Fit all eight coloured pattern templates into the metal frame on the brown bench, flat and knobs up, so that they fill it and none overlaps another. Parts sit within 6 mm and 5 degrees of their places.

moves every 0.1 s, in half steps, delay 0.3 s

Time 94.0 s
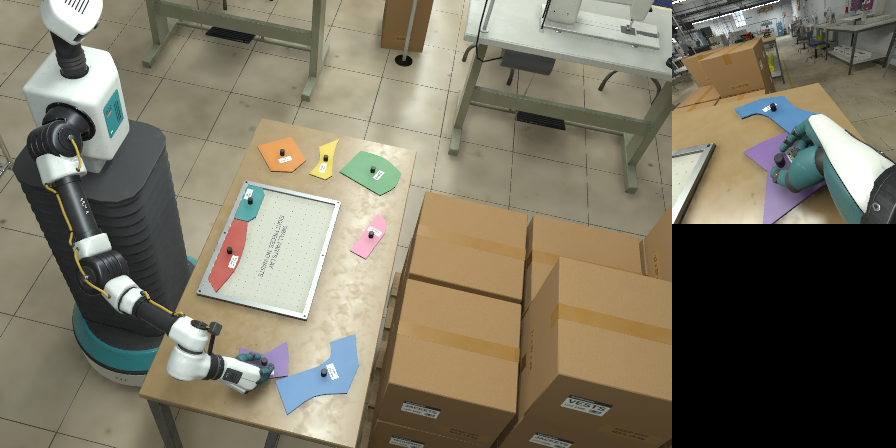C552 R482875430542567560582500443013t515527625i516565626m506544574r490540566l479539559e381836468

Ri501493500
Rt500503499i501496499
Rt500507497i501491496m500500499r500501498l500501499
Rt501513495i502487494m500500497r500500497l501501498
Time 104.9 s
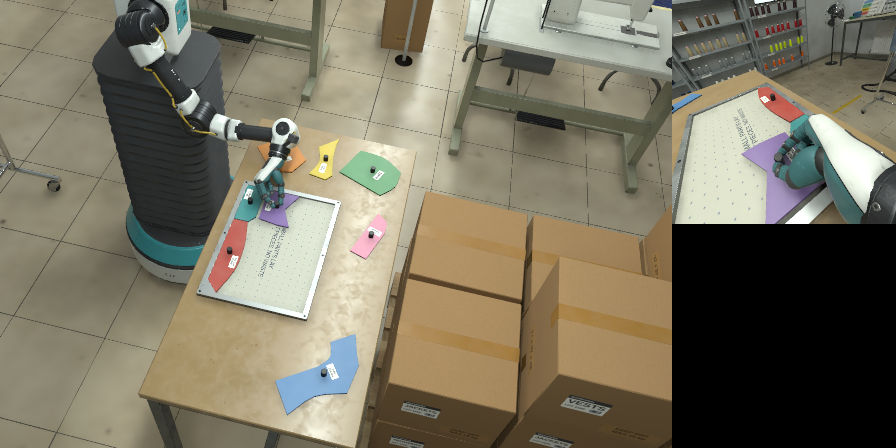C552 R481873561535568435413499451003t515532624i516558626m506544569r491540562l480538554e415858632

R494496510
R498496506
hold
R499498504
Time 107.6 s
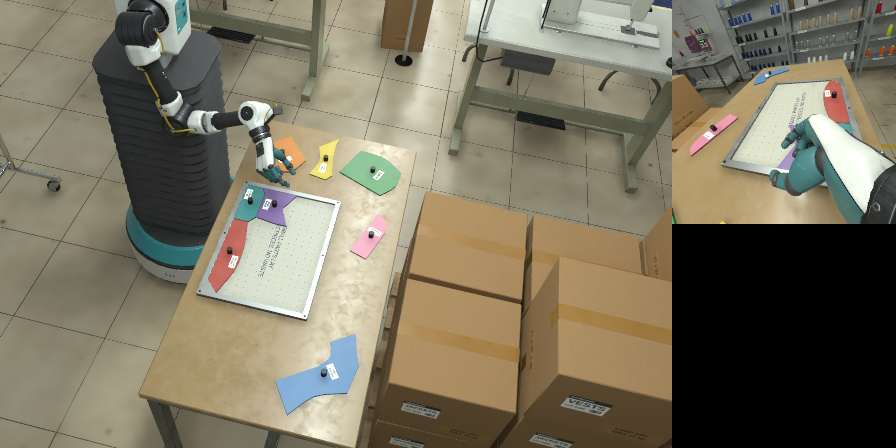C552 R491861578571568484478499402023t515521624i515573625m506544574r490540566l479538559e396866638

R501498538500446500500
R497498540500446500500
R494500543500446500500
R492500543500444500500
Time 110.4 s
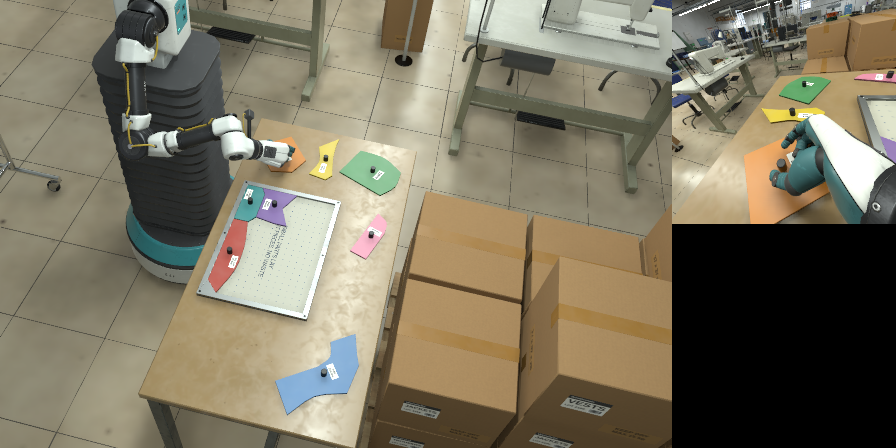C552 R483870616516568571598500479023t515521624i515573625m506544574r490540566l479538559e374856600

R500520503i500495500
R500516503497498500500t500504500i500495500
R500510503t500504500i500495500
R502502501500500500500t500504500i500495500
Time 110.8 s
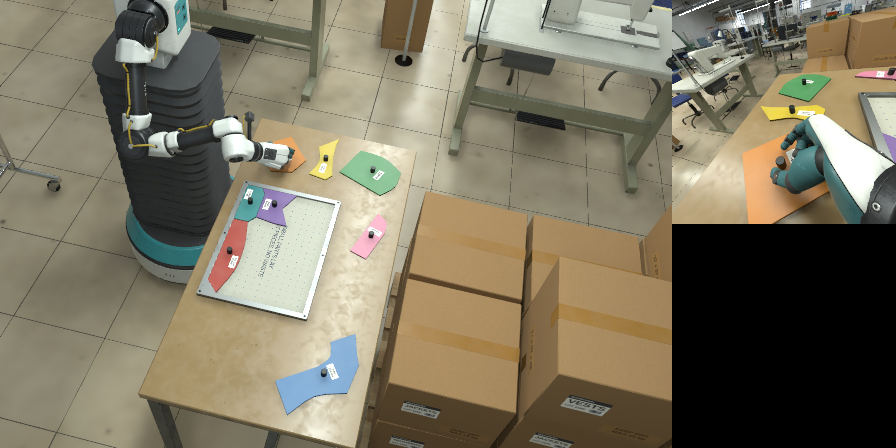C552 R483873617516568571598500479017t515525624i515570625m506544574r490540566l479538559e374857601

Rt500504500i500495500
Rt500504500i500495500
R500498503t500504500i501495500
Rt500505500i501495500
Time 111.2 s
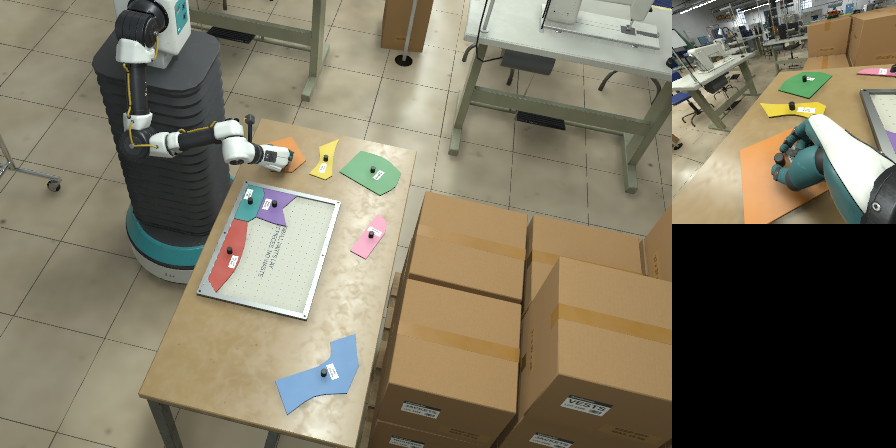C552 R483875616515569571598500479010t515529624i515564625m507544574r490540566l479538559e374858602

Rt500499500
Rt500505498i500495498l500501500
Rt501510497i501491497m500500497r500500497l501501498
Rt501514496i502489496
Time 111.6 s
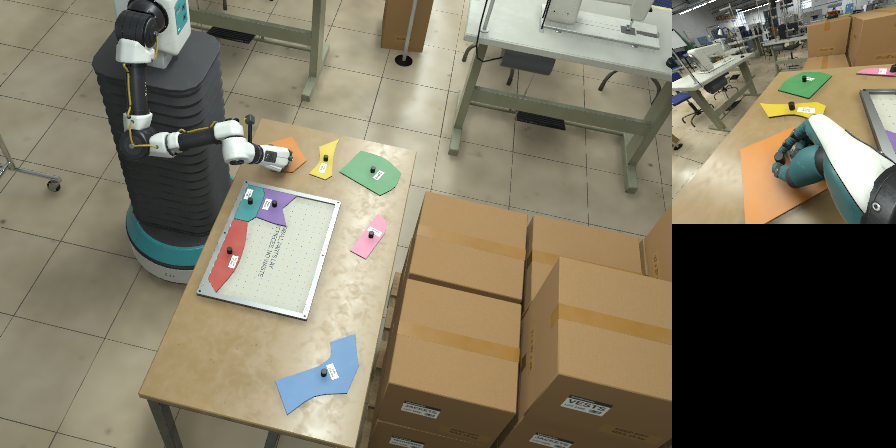C552 R483875616515568571598500479005t515532625i516560626m506544574r490540566l479538559e374858603

Ri502489496l501500498
Rl501499498
hold
Rl501499498
hold
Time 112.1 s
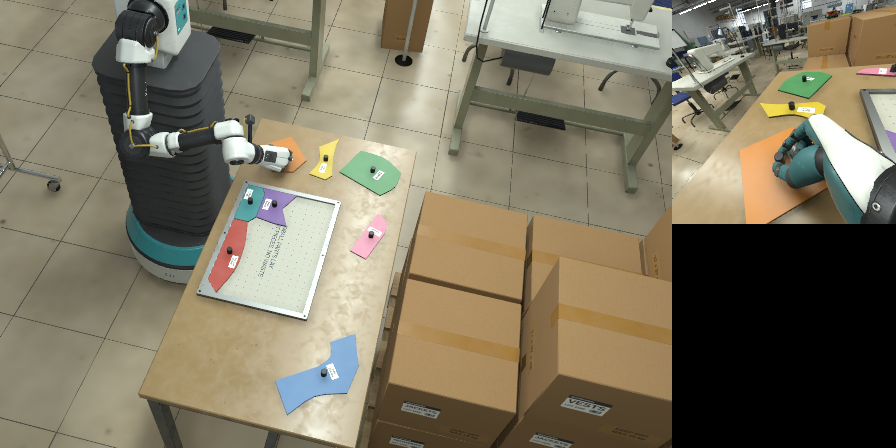C552 R483875617515569571598500479003t515533624i516559625m507544571r490540563l479539557e374858603

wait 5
R499480502
R499462502
R501444498498504499500
R502438494500510500500
R504450483500522500500
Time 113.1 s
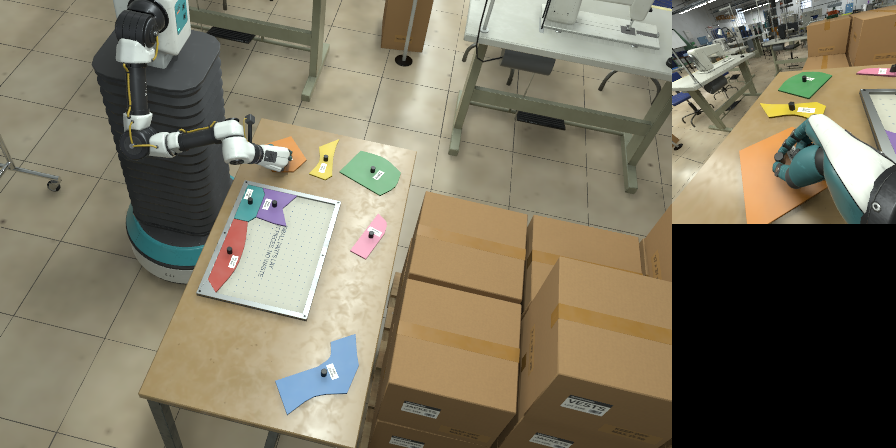C552 R483874616515568571598500479003t515533624i516559625m507544571r490540563l480538555e374857602

R507468471500534500500
R509482463500546497500
R513488458500552497500
R513492455500554497500
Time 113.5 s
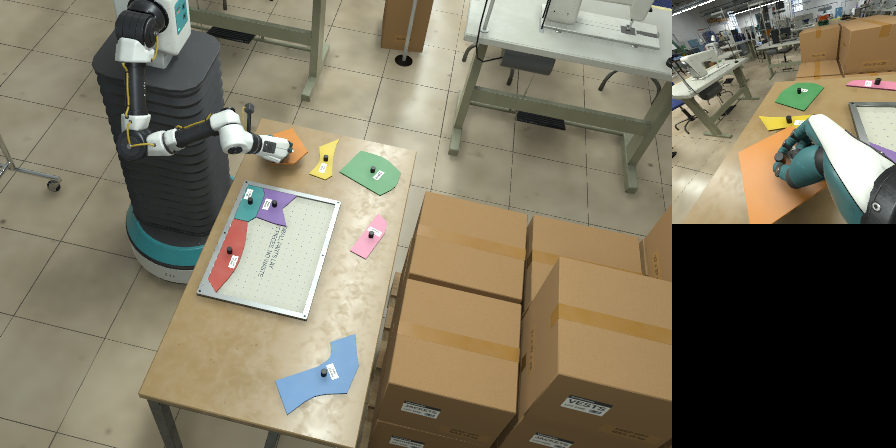C552 R484863614521569569596500471003t514533624i516559625m507544571r490540563l480538555e373854597

R514494454498556499500
R515496455498558499500
R517496456498558499500
R517496456498558499500
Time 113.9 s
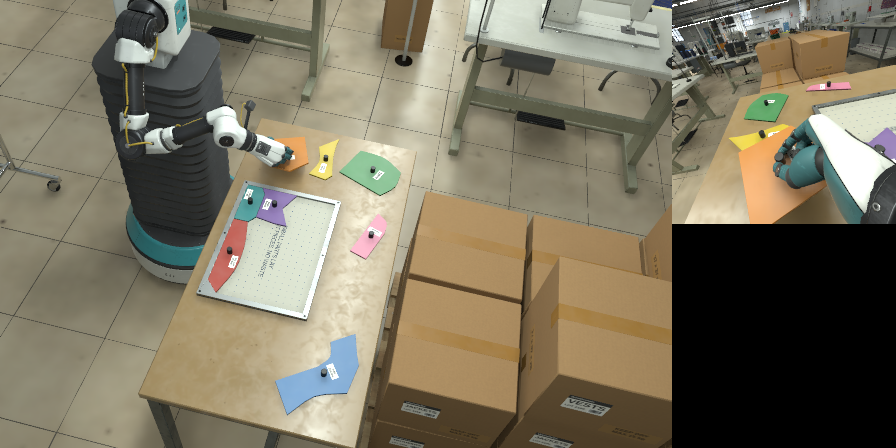C552 R487861604546568557579499439003t514533624i516559625m507544571r490540563l480538555e371858603

R515496455498558499500
R517496456497556500500
R518498455497558500500
R520498456497558500500
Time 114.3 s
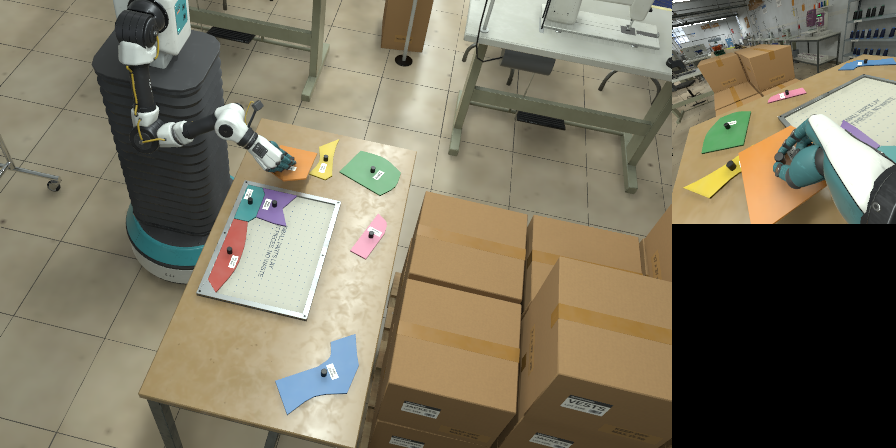C552 R491860593566568533547498412003t514533624i516559625m507544571r490540563l480538555e379865620

R520500459497558500500
R521500457497558500500
R521500457497556500500
R521500457497556500500
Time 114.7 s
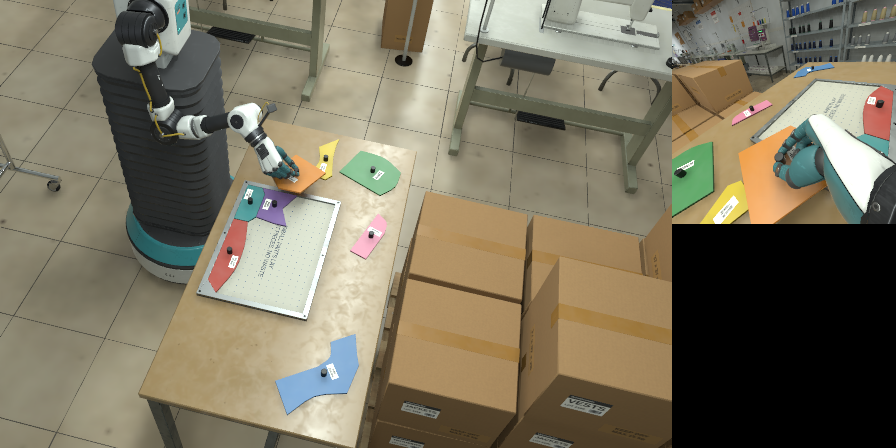C552 R495860582573568503507497400003t514533624i516559625m507544571r490540563l480538555e392866632

R521500455497558500500
R521500455497556500500
R521500457499556502500
R519506460500552500500
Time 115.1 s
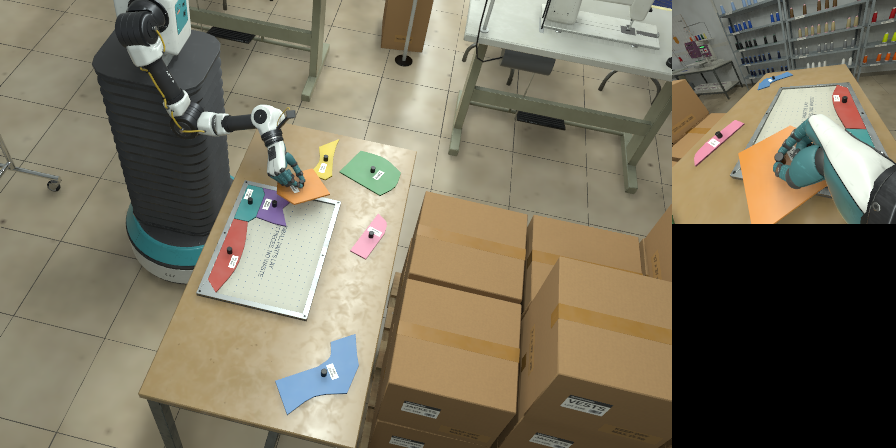C552 R500861571568567472466495406003t514533624i516559625m507544571r490540563l480538555e407862635

R517510465498546499500
R511516472499534502500
R506518484499522502500
R500518494500510500500
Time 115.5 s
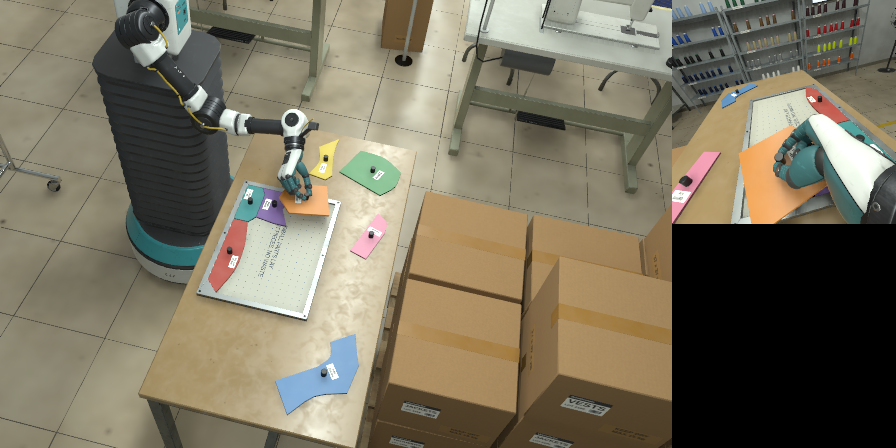C552 R504862560551567446431494428003t514533624i516559625m507544571r490540563l480538555e425851632

R499512502
hold
R500498503
hold
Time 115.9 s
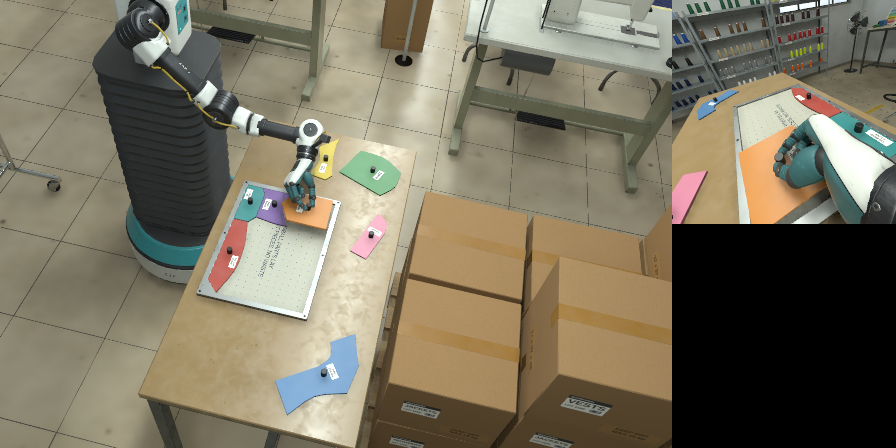C552 R505867555540567437419493441003t514533624i516559625m507544571r490540563l480538555e433843629

hold
hold
hold
hold
R496494502
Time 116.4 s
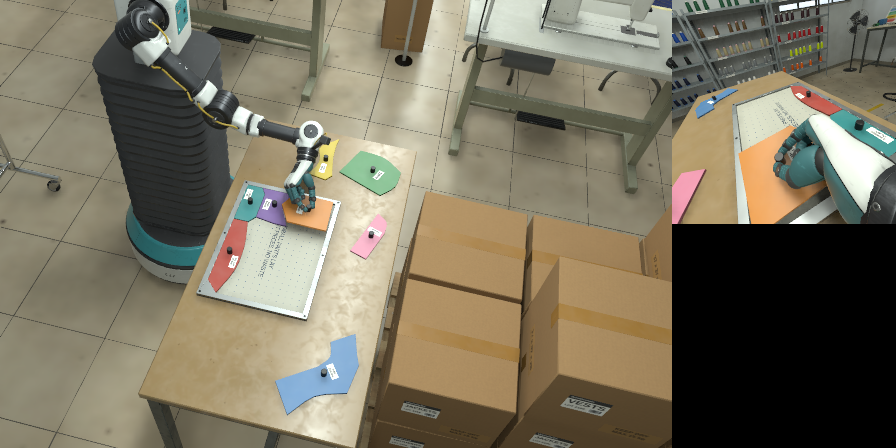C552 R506868555540567437419493441003t514533624i516559625m507544571r490540563l480538555e434843629

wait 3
R499498504501504493500
R498504506501508487500
R498512506499506489500
R497518503
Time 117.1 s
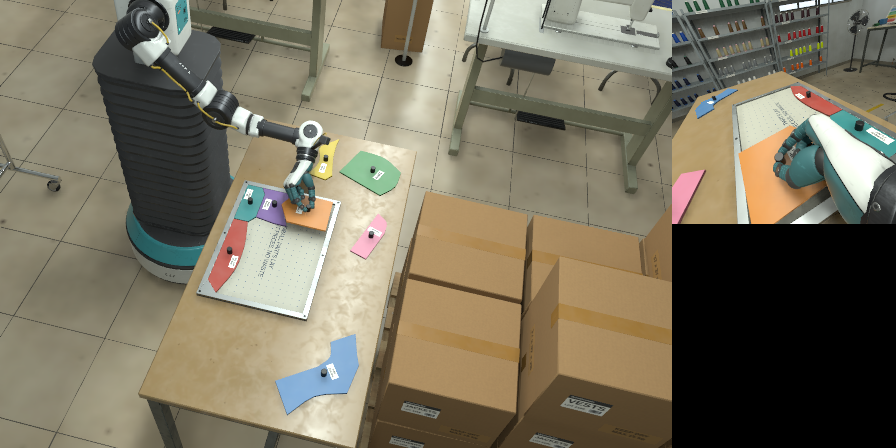C552 R505868555540567437419493441003t514533624i516559625m507544571r490540563l480538555e433843629

R499514502
R499508502
R500502506
R502498507
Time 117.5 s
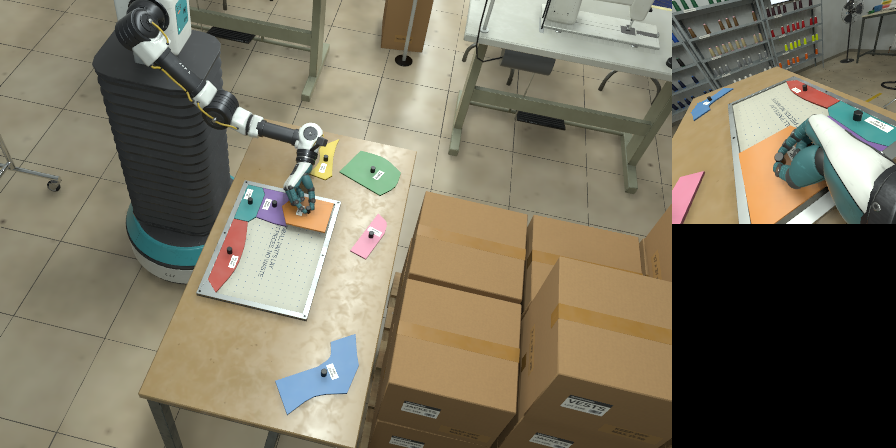C552 R505871555542564436417499444003t514533624i516559625m507544571r490540563l480538555e433844629

R503496508
R503496508
R502498507504500498500
R499500504505500497500
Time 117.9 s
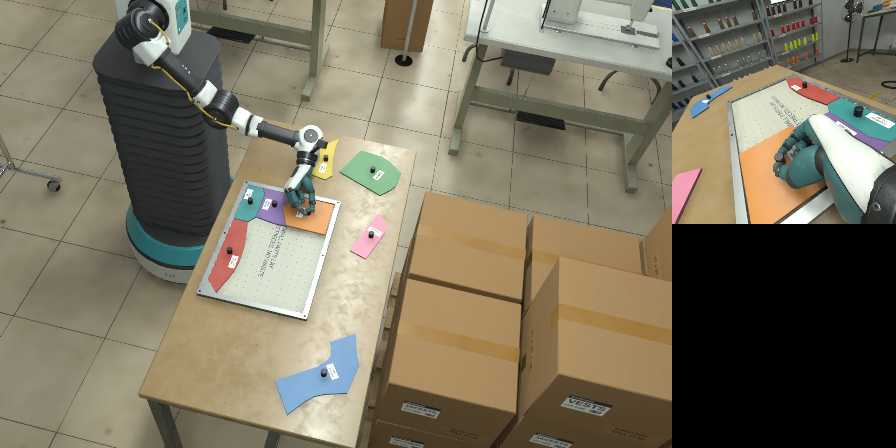C552 R506873556542564436417499444003t514533624i516559625m507544571r490540563l480538555e433843629

R497500503507500495500
R496500502508500497500
R496498502505500497500
R497498503
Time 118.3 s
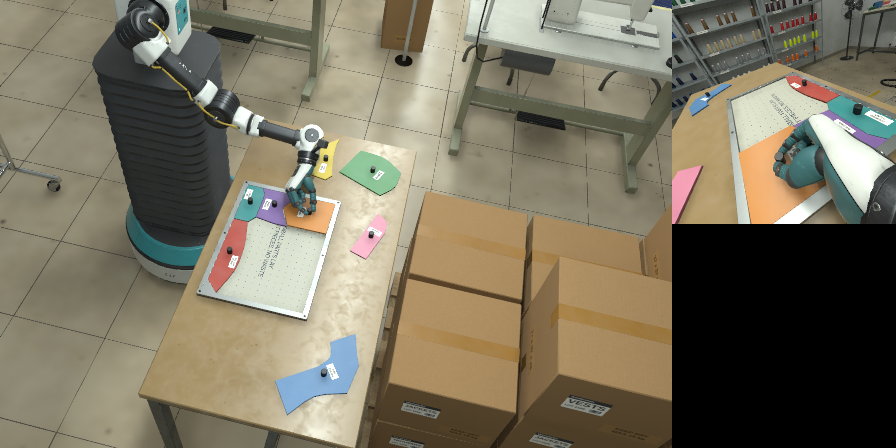C552 R506873556542565437417501444003t514534624i516559625m507544571r490540563l480538555e434843630

R497498503
hold
hold
R497496503t501506498i501494498l500500499
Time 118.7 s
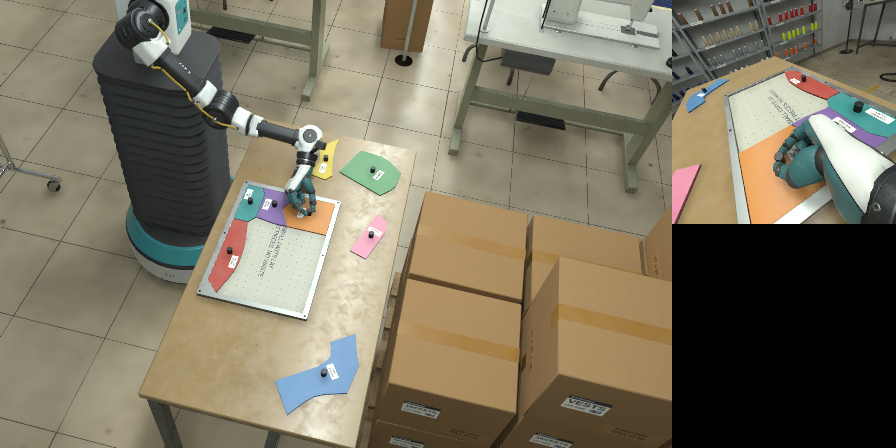C552 R506874556544567440417505445003t515534624i516559625m507544571r490540563l480538555e433843629

R497494503t499500500i500501500l500500499
R497490503t500498500i500502500l500500501
R497484503t500496500i499504500l500500501
R499476502498500499500t501489500i500510500m500500501r500500501
R500468503t500489500i499512500m500500502r500500502l500500502
R499458504500496500500t500492500r500500502l500501503
R498452509500490500500i499504500m500500502r500500502
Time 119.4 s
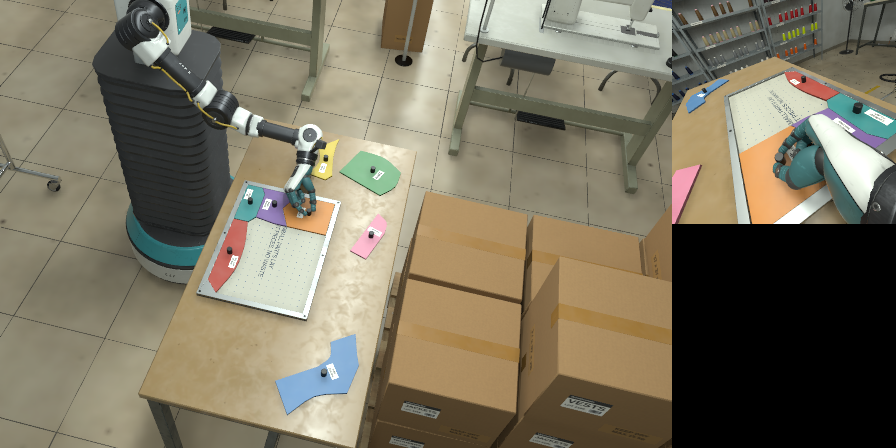C552 R506873556544567440417505444006t514531624i516562625m507544571r490540563l479538555e433844629

R498460517500480500500
R500474524499468502500l500500501
R503486530499456502500
R505492534498450499500
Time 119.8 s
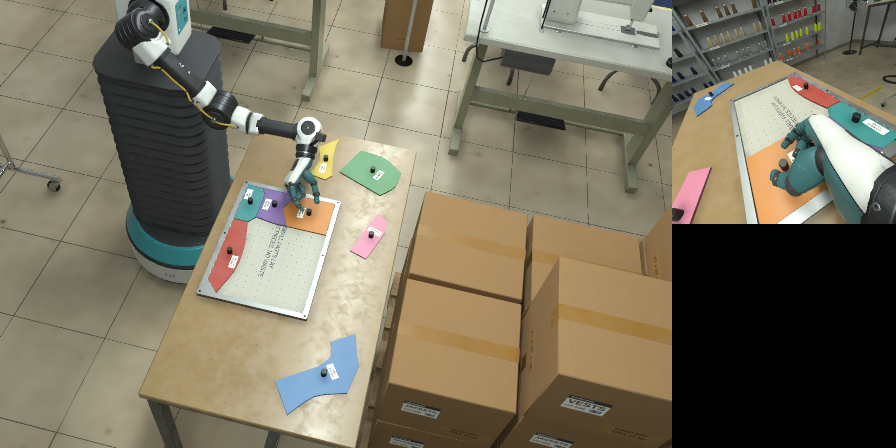C552 R506865557546567441419505442022t514521624i515573625m507544573r490540565l479539558e432845629

R504494535498448499500
R504494535499448502500
R504492535499446502500
R505492534498446499500
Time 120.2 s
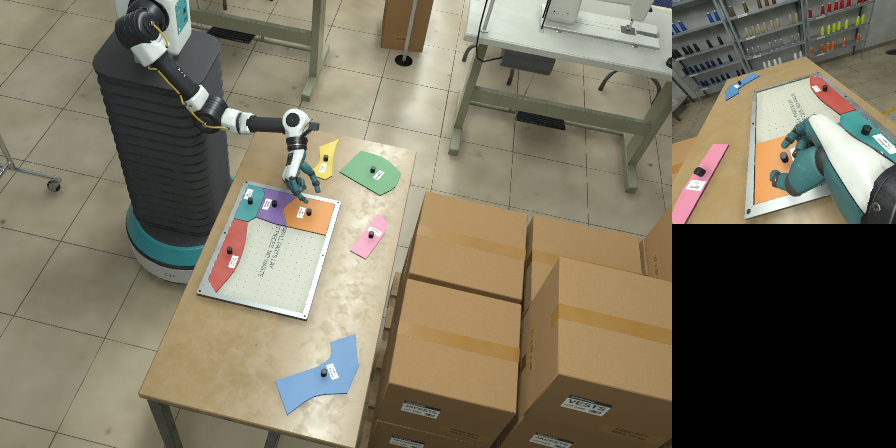C552 R508862563561567458440505420023t514521624i515573626m507544574r490540566l478539559e423853632

R505494534498446499500
R505494534497448500500
R507494535499448502500
R507494535499446502500
